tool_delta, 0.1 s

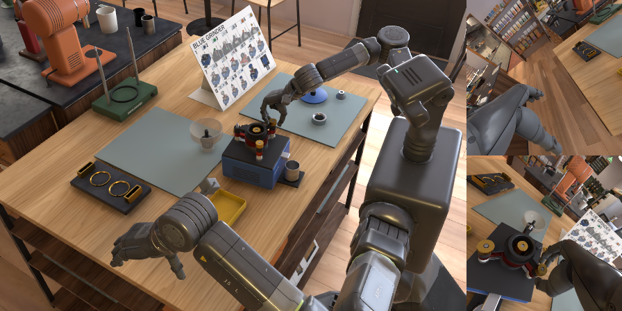R 115 958 1207, 0 100 -1, -82 0 57, 29, tips 15 25 124, 24 69 126, 6 68 125, -10 40 65, -21 39 59. L -168 733 497, 0 100 0, 90 0 -44, 96, tips 15 12 123, 21 -106 124, 4 -106 125, -13 -107 122, -28 -104 102. Base. Camera 1142, -2 68 73, 100 2 0

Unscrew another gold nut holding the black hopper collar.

R501501500500500560501t500500500i500500500m500500500r500500500l501500499 L500500500 B500500500
